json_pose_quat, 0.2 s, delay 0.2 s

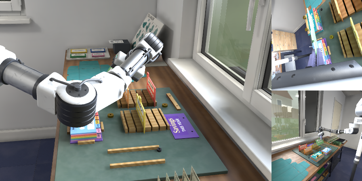R 656 175 209, -48 50 -72, 83 -1 -56, 3. Base. Camera 540 -859 627, 17 90 -40, 98 -18 2
{"arm": {"position": [0.656, 0.175, 0.209], "rotation": [0.373, -0.710, -0.597, 0.024], "gripper": 0.003}, "base": [0.000, 0.000, 0.000]}

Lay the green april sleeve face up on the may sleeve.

{"arm": {"position": [0.607, 0.141, 0.180], "rotation": [0.464, -0.695, -0.531, 0.138], "gripper": 0.000}}
